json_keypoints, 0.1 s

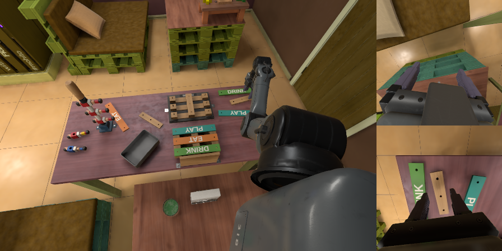R 64 -800 59, 0 -1 -100, -60 80 0, 52. L 609 250 111, 0 0 -100, 0 -100 0, 94. Base. Head -71 60. Camera 182 -63 829, 16 -47 -87, -94 -33 0
{"right": {"points": [64.5, -798.9, 179.0, 86.0, -828.4, 59.1, 42.8, -770.9, 58.9]}, "left": {"points": [608.5, 250.4, 230.7, 608.5, 193.3, 110.7, 608.5, 307.3, 110.7]}, "base": [0.0, 0.0, 0.000], "head": [-1.235, 1.054]}

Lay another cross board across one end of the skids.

{"right": {"points": [64.8, -798.9, 177.5, 86.3, -828.6, 57.7, 43.0, -771.1, 57.3]}, "left": {"points": [608.6, 250.4, 230.7, 608.6, 193.4, 110.7, 608.6, 307.4, 110.7]}}
